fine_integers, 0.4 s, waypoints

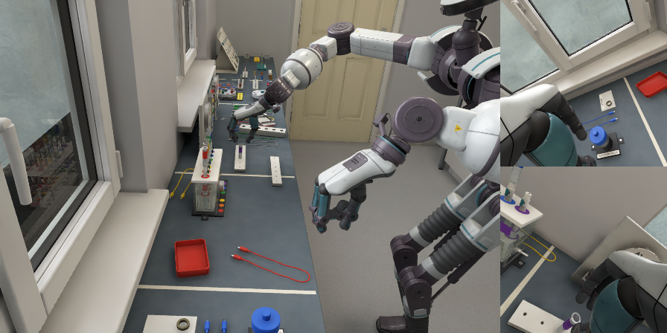R 808 -183 111, 10 -6 -99, 99 3 10, 30, tips 21 33 153, 34 83 155, 9 84 155. L 525 626 308, 0 1 -100, -93 -38 0, 15, tips 22 -34 153, 23 -83 155, 9 -54 93. Base. Camera 643 1279 777, 8 -88 -48, -99 -11 4
80836,-18277,11137,21146,21622,447,3041,2125,3267,15310,3350,8337,15485,877,8358,15474,52455,62574,30777,-26016,17490,19,1451,2150,-3367,15309,2297,-8286,15506,862,-5428,9279,0,0,0

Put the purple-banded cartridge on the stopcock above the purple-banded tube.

80966,-18289,7681,20955,21725,557,3034,2141,3260,15307,3348,8343,15483,874,8364,15471,52478,62581,30749,-26018,17492,22,1440,2122,-3327,15309,2307,-8305,15505,860,-5424,9284,11,3,-1
